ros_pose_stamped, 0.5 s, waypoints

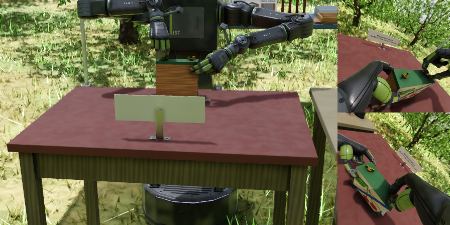R 405 -51 184, 0 0 -100, 94 33 0, 14, tips 14 32 124, 24 60 125, 7 62 125, -10 40 66, -22 39 60. L 407 76 134, -2 -88 -48, -100 1 2, 49, tips 14 -15 124, 24 -79 125, 6 -78 125, -10 -43 56, -22 -42 50. Base. Camera 2342 302 616, -93 -16 -32, -17 99 -2
right_pose: {position: {x: 0.4054, y: -0.0514, z: 0.1845}, orientation: {x: 0.577, y: 0.817, z: 0.003, w: 0.001}}
right_gripper: {position: 0.0138}
right_thumb: {thumb_x: 0.0142, thumb_y: 0.0322, thumb_z: 0.1244}
right_index: {index_x: 0.0236, index_y: 0.0604, index_z: 0.1250}
right_middle: {middle_x: 0.0072, middle_y: 0.0615, middle_z: 0.1253}
right_ring: {ring_x: -0.0101, ring_y: 0.0404, ring_z: 0.0662}
right_little: {little_x: -0.0217, little_y: 0.0386, little_z: 0.0597}
left_pose: {position: {x: 0.4072, y: 0.0765, z: 0.1337}, orientation: {x: 0.608, y: -0.608, z: 0.351, w: 0.370}}
left_gripper: {position: 0.0490}
left_thumb: {thumb_x: 0.0144, thumb_y: -0.0147, thumb_z: 0.1241}
left_index: {index_x: 0.0239, index_y: -0.0791, index_z: 0.1255}
left_middle: {middle_x: 0.0062, middle_y: -0.0782, middle_z: 0.1253}
left_ring: {ring_x: -0.0098, ring_y: -0.0427, ring_z: 0.0560}
left_little: {little_x: -0.0219, little_y: -0.0419, little_z: 0.0505}
base: {forward: 0.0000, left: 0.0000, turn_left: 0.000}

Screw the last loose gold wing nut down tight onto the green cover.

right_pose: {position: {x: 0.4074, y: -0.0514, z: 0.1842}, orientation: {x: 0.707, y: 0.707, z: -0.002, w: -0.001}}
right_gripper: {position: 0.0000}
right_thumb: {thumb_x: 0.0179, thumb_y: 0.0377, thumb_z: 0.1229}
right_middle: {middle_x: 0.0052, middle_y: 0.0536, middle_z: 0.1223}
right_ring: {ring_x: -0.0102, ring_y: 0.0404, ring_z: 0.0663}
right_little: {little_x: -0.0215, little_y: 0.0386, little_z: 0.0598}
left_pose: {position: {x: 0.4072, y: 0.0771, z: 0.1317}, orientation: {x: 0.609, y: -0.608, z: 0.350, w: 0.370}}
left_gripper: {position: 0.0345}
left_thumb: {thumb_x: 0.0148, thumb_y: -0.0497, thumb_z: 0.1142}
left_index: {index_x: 0.0212, index_y: -0.0572, index_z: 0.1213}
left_middle: {middle_x: 0.0061, middle_y: -0.0606, middle_z: 0.1202}
left_ring: {ring_x: -0.0099, ring_y: -0.0430, ring_z: 0.0559}
left_little: {little_x: -0.0215, little_y: -0.0420, little_z: 0.0504}
base: {forward: 0.0002, left: 0.0000, turn_left: 0.000}
